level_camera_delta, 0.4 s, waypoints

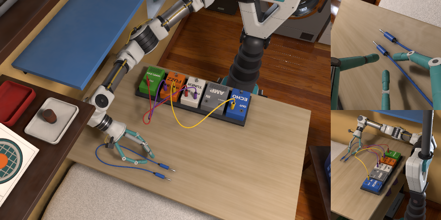R -87 1014 433, 69 66 -31, -60 76 27, 31, tips 0 -22 200, 20 11 199, -19 11 200. Base. Camera 1842, -2 84 53, 100 2 0

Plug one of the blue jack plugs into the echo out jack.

R500500500500500500489t500497500i491495501m510494500
